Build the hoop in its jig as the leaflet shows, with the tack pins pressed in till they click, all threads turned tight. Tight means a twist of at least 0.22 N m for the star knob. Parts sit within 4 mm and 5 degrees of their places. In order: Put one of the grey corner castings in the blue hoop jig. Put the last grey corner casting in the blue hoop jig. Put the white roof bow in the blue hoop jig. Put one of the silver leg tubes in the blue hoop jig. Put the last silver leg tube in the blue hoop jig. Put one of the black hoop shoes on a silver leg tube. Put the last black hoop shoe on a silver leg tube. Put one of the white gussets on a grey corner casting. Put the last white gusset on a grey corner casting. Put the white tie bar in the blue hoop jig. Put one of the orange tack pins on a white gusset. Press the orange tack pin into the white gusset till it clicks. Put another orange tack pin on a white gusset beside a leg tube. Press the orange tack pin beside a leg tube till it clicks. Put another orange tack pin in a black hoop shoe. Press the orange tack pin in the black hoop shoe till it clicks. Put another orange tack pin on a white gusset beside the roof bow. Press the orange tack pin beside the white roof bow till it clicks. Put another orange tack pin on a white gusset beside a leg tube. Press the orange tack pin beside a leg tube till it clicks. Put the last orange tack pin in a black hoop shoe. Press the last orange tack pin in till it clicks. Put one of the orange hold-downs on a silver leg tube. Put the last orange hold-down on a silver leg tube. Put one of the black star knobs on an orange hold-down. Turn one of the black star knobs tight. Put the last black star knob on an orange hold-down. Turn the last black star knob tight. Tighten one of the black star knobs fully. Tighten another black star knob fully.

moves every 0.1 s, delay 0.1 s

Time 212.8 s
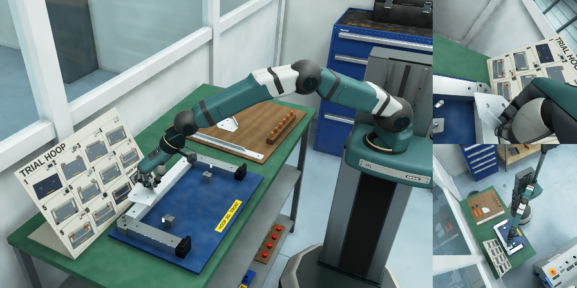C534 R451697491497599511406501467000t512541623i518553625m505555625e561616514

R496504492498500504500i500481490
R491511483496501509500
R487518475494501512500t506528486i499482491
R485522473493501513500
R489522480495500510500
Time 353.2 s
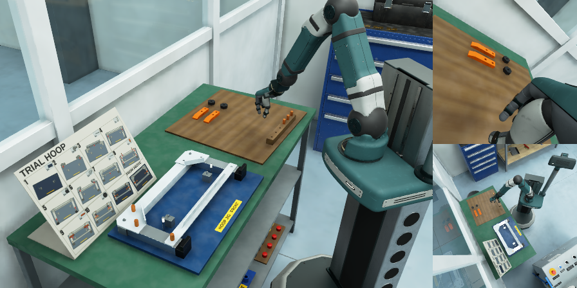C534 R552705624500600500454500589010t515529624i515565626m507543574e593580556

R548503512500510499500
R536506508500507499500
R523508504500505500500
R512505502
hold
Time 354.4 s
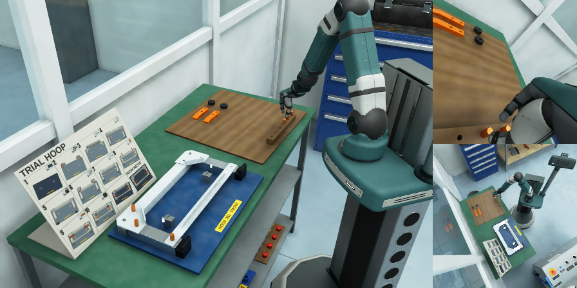C534 R571707629500600500467500595010t515529624i515565626m507543574e599580559

hold
R499507500
R499514500
R499518500
R500516500
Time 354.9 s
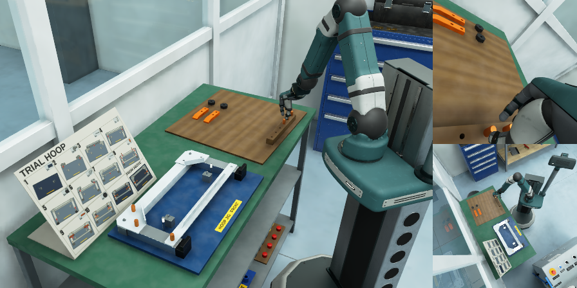C534 R570712629500600500467500595010t515529624i515565626m507543574e597582563

R500512499
R500508499
hold
R500501500
hold
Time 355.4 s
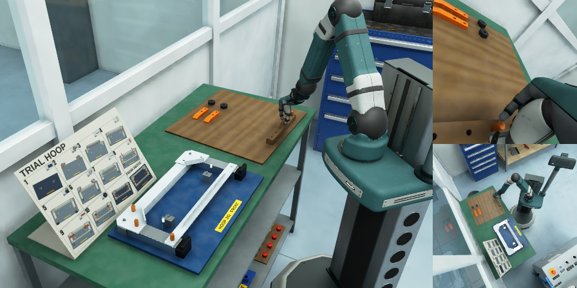C534 R570716629500600500467500595010t515529624i515565626m507543574e596585566

hold
R500500501t500503500i501493500
hold
Rt500503500i501493499
Rt500504500i501493499
Ri501494500
Rt500501500i500499500
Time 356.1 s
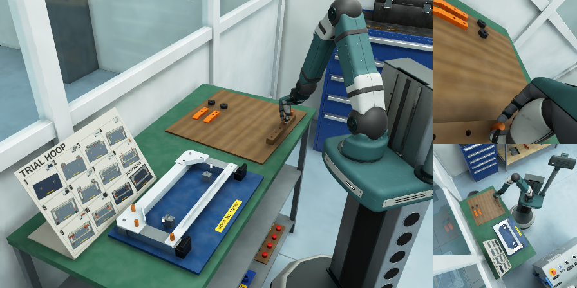C534 R570716629500600500467500595004t515532624i516558625m507543574e596585566

Rt501505499i501495498m500500499
Rt501510497i501491496m500500497
Rt501513496i502488495
Rm500500497
R500495500t501513496i502487495m500500497
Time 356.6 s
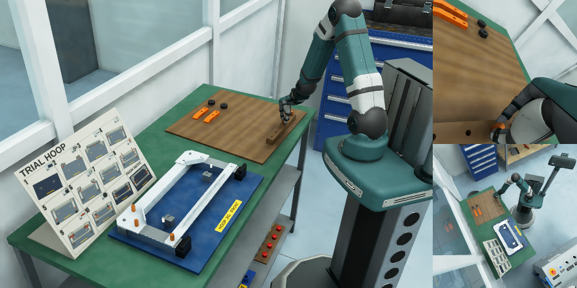C534 R570716629500600500467500595002t515533624i516556625m507543572e596585566

R500486500m500500497
R500474500m500500497
R498464500500499500500
R485463498500496500500m500500497
R463470494500491500500
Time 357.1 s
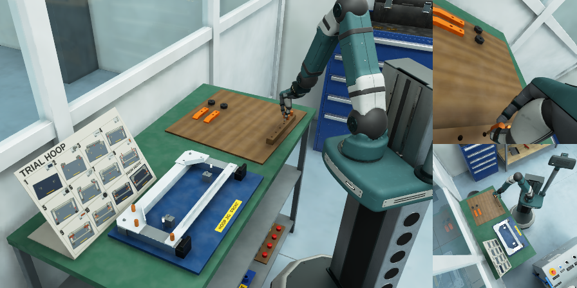C534 R570704629500600500466500594001t515533624i516556625m507543568e599578555

R445483490500487500500
R436493486500486500500m500500497
R435499482500486500500
R435500477500486501500
R436500473500486501500m500501499
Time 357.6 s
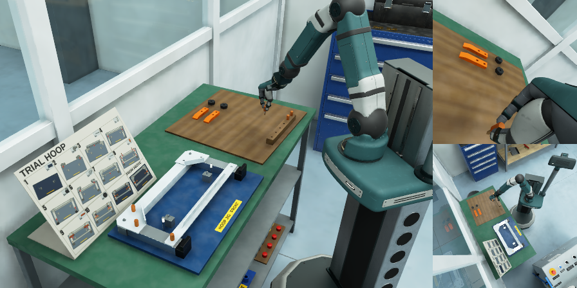C534 R542698622501600500446500584001t515533624i516556625m507544564e590578552

R437500469500485500500
R438500466500485500500
R440501463500486501500
R442501460499487501500
R445501457499487501500
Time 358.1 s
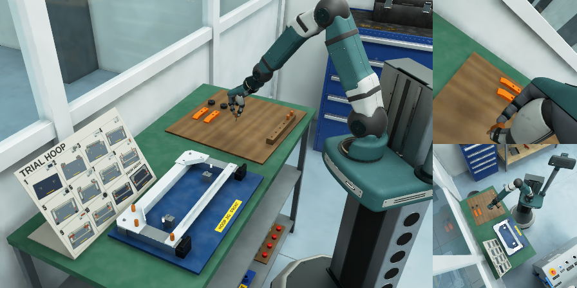C534 R512698606500600501426500567002t515533624i516556625m507545563e578581548

R447501454500486501500
R449500451500486501500
R452500449500487500500
R454500447499487500500
R457501444500487500500
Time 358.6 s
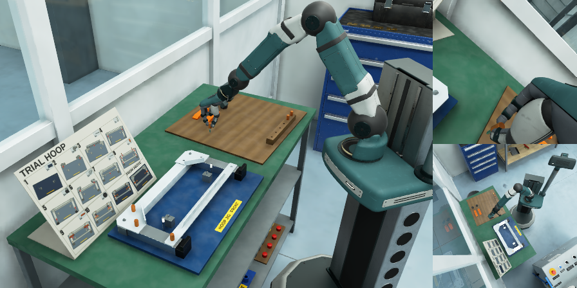C534 R487697583501600500412500548002t515533624i516556625m507545563e568584540

R460501442500487501500
R465503446500488501500
R472508452499490501500
R480515465499493500500
R489519480
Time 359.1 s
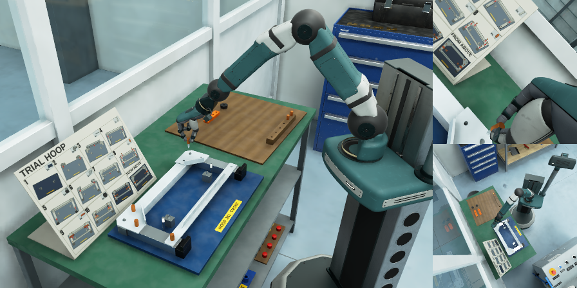C534 R470700557500600500404500529002t515533624i516556625m507545563e560588533

R496517491
hold
R500502498500500501500
hold
hold
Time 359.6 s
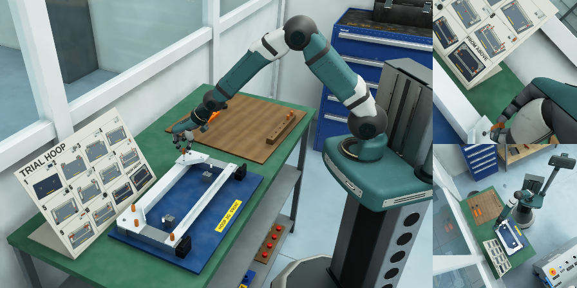C534 R468705553500600500404500527002t515533624i516556625m507545563e557590533

R500501500
R499503500500499499500
R498505500
R498506500
R499506500t502513496i502488496m500501499
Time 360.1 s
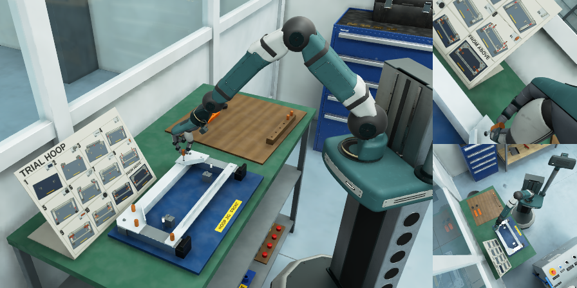C534 R468707553501600500404501526002t515533624i516556625m507545563e556591533

R500505500
R500506500
R500506500
R500506500
R501507500
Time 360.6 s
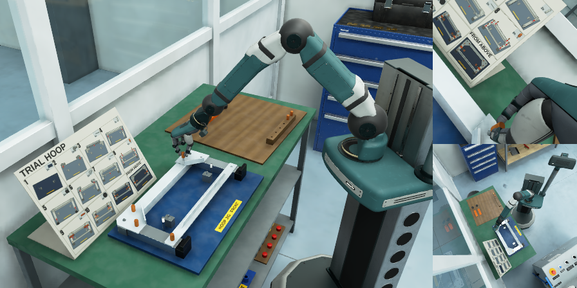C534 R467709553501600500404501526002t515534624i516556625m507546562e555593533

R501507500
R500504500
hold
hold
Rt501507498i501494498
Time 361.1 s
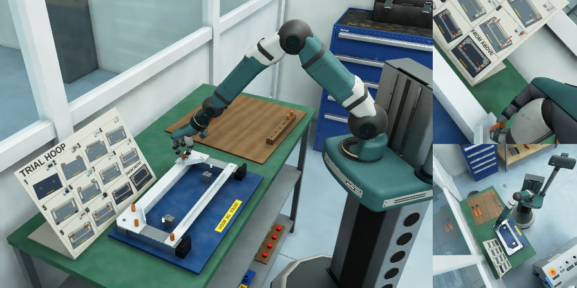C534 R467711553500600500404500526002t515534624i516556625m507546562e554594533

Rt500501500i500500501
Rt500498500i500502500
Rt500496500i499504500
Rt500494500i499507499m500500502
Rt500494500i499508499m500497504
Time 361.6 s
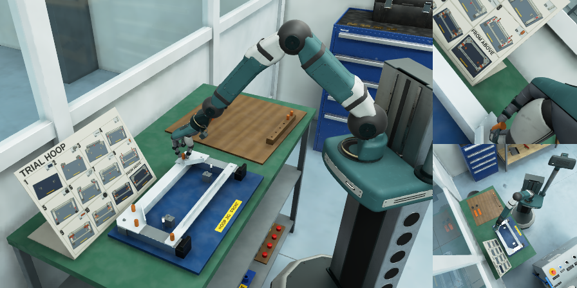C534 R468711553501600500404501526008t515530624i515560626m507546563e554594533

Rt500498500i499505499m500498508
Rt500501500i500501500m500499504
R500496500m500500503
R500490500m499500502
R498486501
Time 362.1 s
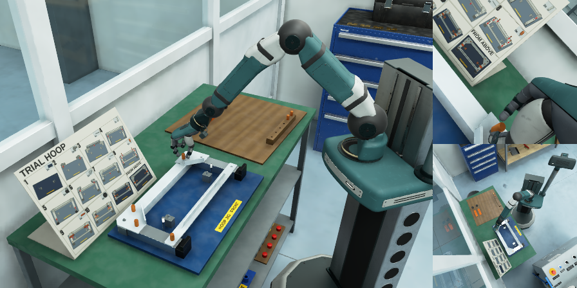C534 R468709553501600500404501526010t515529624i515565625m507543569e555593533

R494487502m500500502
R491492503m500500502
R490497504m500500502
R493502503500500501500m500500502
R497507501m500500502
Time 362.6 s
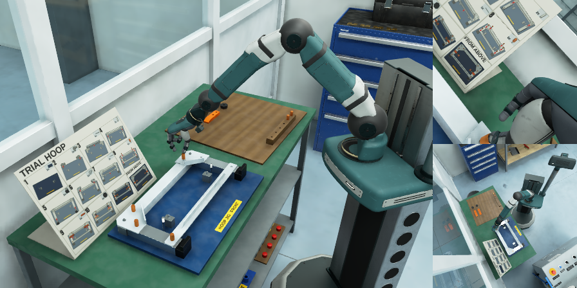C534 R464706555500600500404500526010t515529624i515565625m506543572e554593533

R500509500
R501512500m500501502
R501514500
R501514500
R502511500t499498501
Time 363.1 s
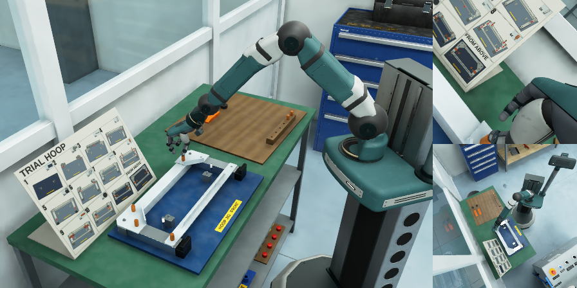C534 R464709554500600500404500527009t516530624i515565625m507544574e553595534

Rt499498501
hold
Rt499497501
Rt499496502
R501506501
R501497501
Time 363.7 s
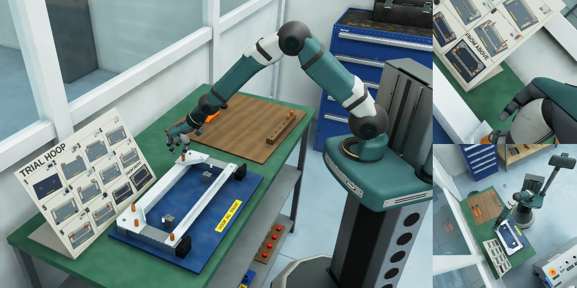C534 R464709554500600500404500527009t515531624i515565625m507544574e553595534

R503485506500501500500t499495501
R508473516500503501500
R517474530500506501500t501501499
R525487546500509500500
R532497555500512500500
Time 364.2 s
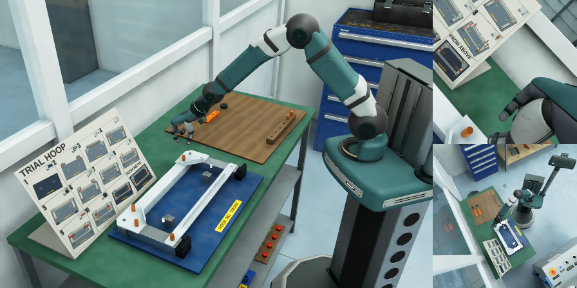C534 R470700566500600500406500535012t515528625i515565625m507544574e560589537

R537501558500513500500
R541502556500513500500
R543503554500513499500
R546503553500513499500
R549503551501513500500
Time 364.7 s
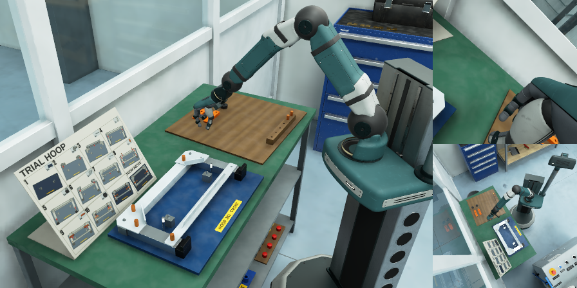C534 R488701591500600499416500554011t515528624i515565625m507544574e567587545

R551502549501513500500
R553503546500513499500
R556503543500513499500
R558503541501514500500
R560503538501514500500
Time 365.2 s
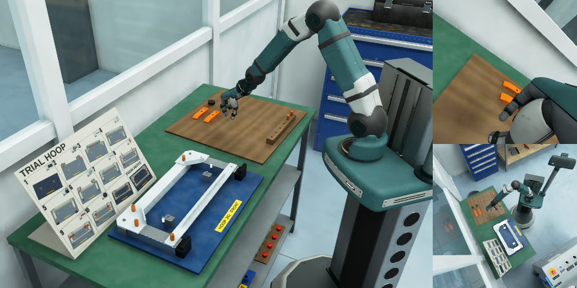C534 R516702617500600500433500574011t515528624i515565625m507544574e579584554

R562503534500514499500
R564503531500514499500
R565503528500514499500
R566503524500514500500
R568503520500514500500
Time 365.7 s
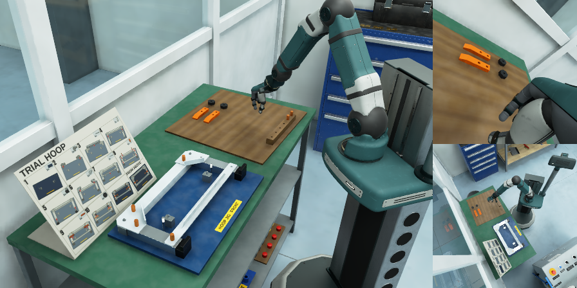C534 R548704632500600500454500589011t515528624i515565625m507544574e590582560

R565503516500514499500
R558503512500512499500
R546504508501509499500
R533507505501506499500
R520507503500504500500
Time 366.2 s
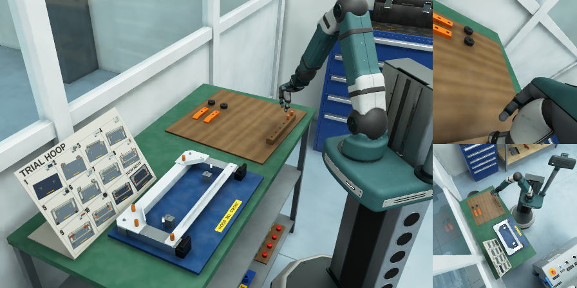C534 R573706637500600500471500596011t515528624i515565625m507544574e600581562

R510504502
hold
hold
hold
R501508501500500500500
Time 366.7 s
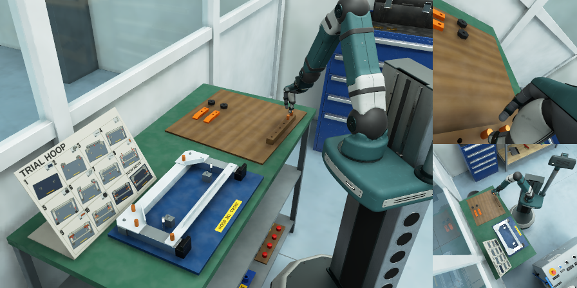C534 R575707638500600500473500596011t515528624i515565625m507544574e600582563

R502516501
R501520501
R501517501
R500513500
R500509499
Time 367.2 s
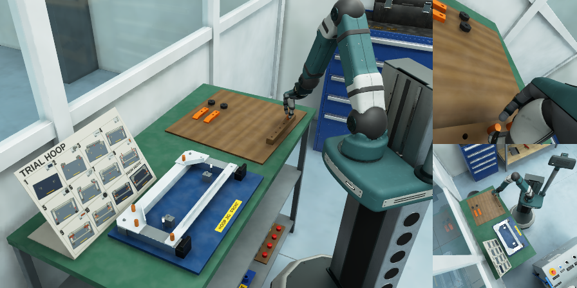C534 R576715638500600500473500596011t515528624i515565625m507544574e599586568

hold
hold
hold
Rt500505500i500495500
hold
Rt500505500i501495500
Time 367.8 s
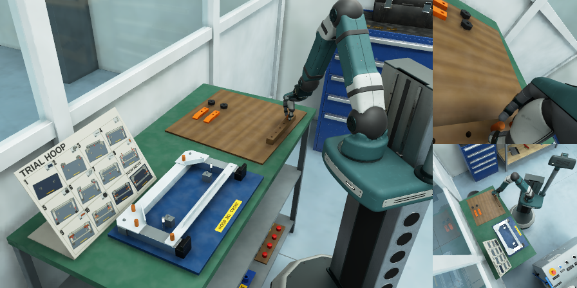C534 R576716638500600500473500596008t515530624i515563626m507544574e599587569

Rt500505500i501495500
Rt500504500i501495500
Rt500501499i500498499
Rt500506498i500494498m500500499
Rt501511496i502490496m500500497
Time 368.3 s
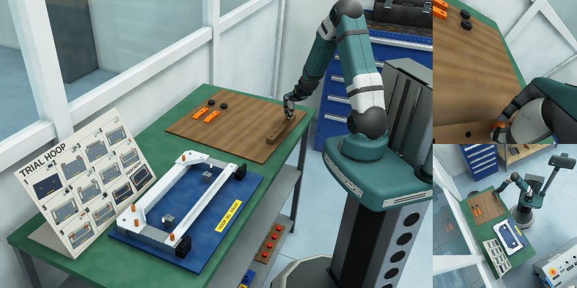C534 R576716638500600500473500596003t515533625i516559626m507544575e599587569

Rt501513496i502488496
Rm500500497
Rt501513496i502488495m500500497
Rm500500497
Rm500500497
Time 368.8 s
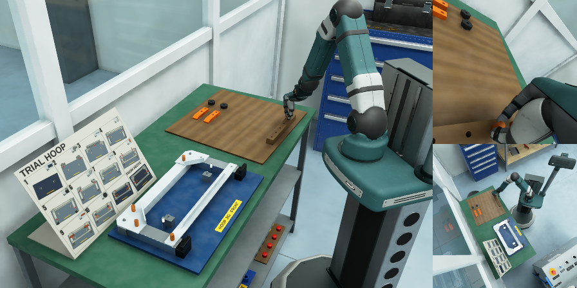C534 R576716638500600500473500596001t515535624i517557625m507544570e599587569

hold
Ri501488496m500500497
R500495500
R500485500
R499473500m500500497
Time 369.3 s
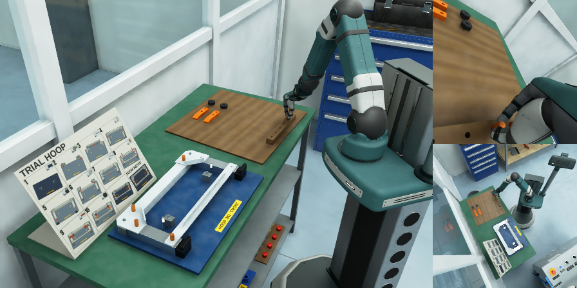C534 R576714638500600500473500596001t515535624i516557625m507544566e599585568

R497462499500499500500
R482462495500496500500
R459472489500491500500t502513496m500501498
R442485483500486500500
R436494478500485500500
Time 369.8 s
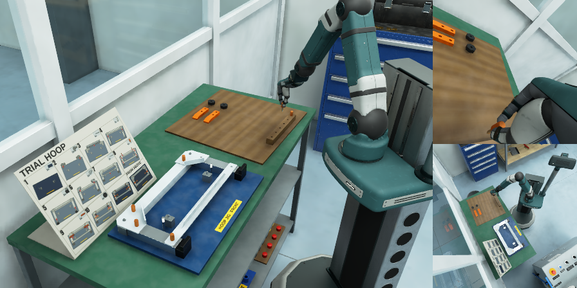C534 R565699635500600500465500594001t515535624i516558625m507545563e599579557

R435498473500485500500
R435500468500485500500
R435501464500484500500
R437501461500485500500
R440500457499485501500
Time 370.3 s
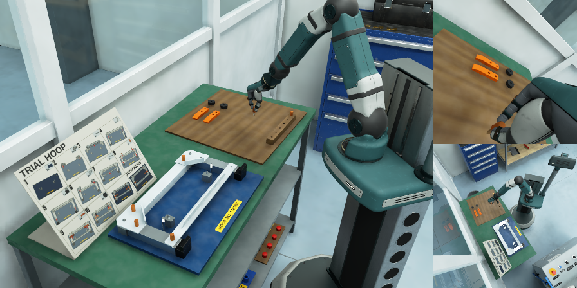C534 R534698620501600501440500580002t515535624i516558625m507545563e589579552

R443500454499485501500
R445501451500485501500
R447501448500485501500
R450500445500485500500
R454500443499485500500
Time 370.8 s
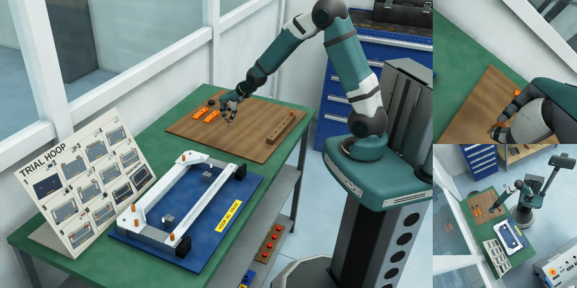C534 R505698593500600501419500559002t515535624i516558625m507545563e577580544

R457501440500485500500
R460501438500485501500
R465503441500486501500
R472507448499489500500
R481514461499492500500
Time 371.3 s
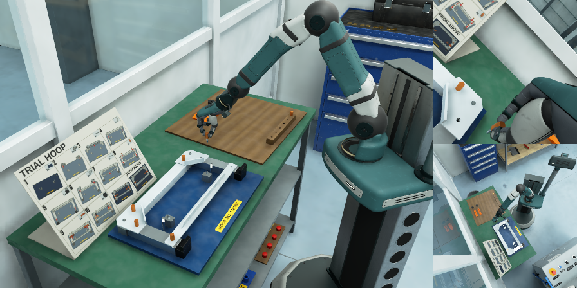C534 R487699565500600501407500537002t515535624i516558625m507545563e570581535

R490519477
R496518489500498501500
hold
hold
hold
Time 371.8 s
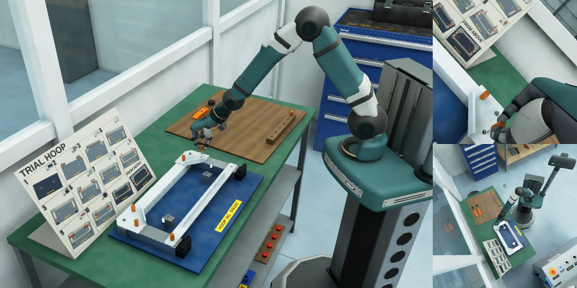C534 R484705559500600500406500533002t515535624i516558625m507545563e565584534

hold
hold
R499500500
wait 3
R500501499
R499504499500500501500
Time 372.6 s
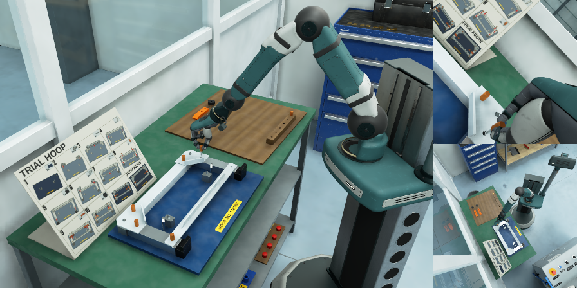C534 R484705559500600500406500533002t515535624i516558625m507545563e565584534

R499505499
R500506500
R501506500
R500506500
R500506500
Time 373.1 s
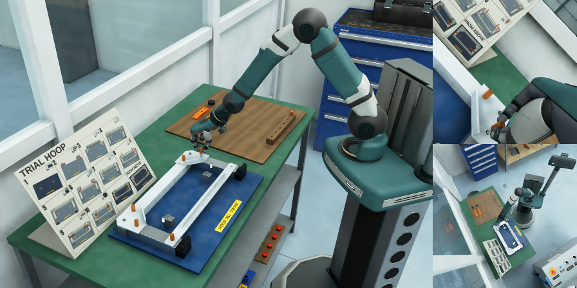C534 R484708559499600500406499533002t515535624i516558625m507545563e563586535

R500505500
R500506500
R500507500
R500507500500500500500
hold
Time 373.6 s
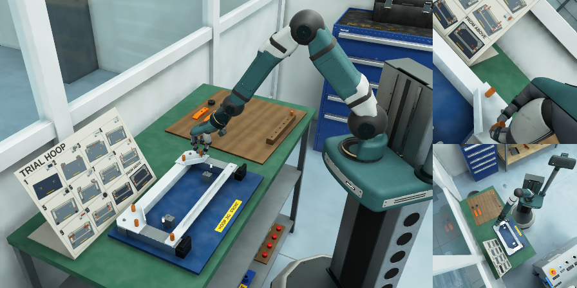C534 R484711559499600500406499533001t515535624i516557625m507545563e561587535

hold
R500500500
hold
hold
hold
R500500500
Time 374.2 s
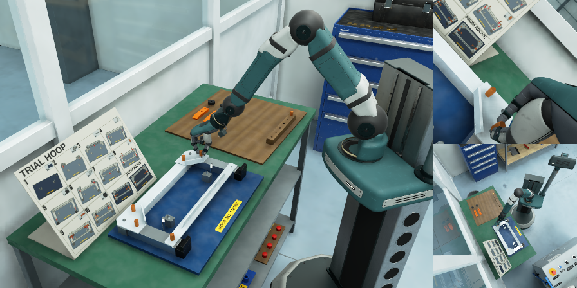C534 R484711559499600500406498533002t515535624i516558625m507545563e562587535

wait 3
Rt503512496i502489496
Rt501506498i501494498
Rt500499500i500501500
Rt500498500i500502500
Rt500496500i500504500
Rt500496500i499504500
hold
Ri499503500m500499505
